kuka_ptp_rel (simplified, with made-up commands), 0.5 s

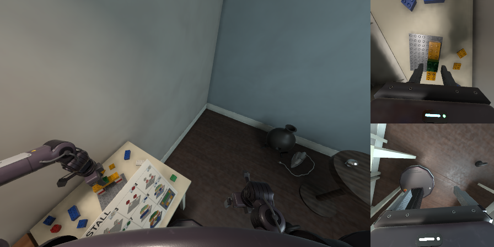R joints -42 -7 8 130 -5 -88 -6, 242 -250 117, 0 0 -100, 0 -100 0, 110. L joints 57 79 -89 100 -59 -11 56, 364 423 124, 0 0 -100, 78 62 0, 45. Torso joints 945. Base. Camera 132 1 804, 67 -1 -75, -2 -100 0

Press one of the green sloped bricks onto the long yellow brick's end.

R: PTP_REL {A1 0.14, A2 0.05, A3 -0.02, A4 -0.08, A5 0.02, A6 -0.09, A7 0.03}
L: PTP_REL {A1 -5.50, A2 14.83, A3 -2.08, A4 11.94, A5 7.96, A6 -0.22, A7 13.97}
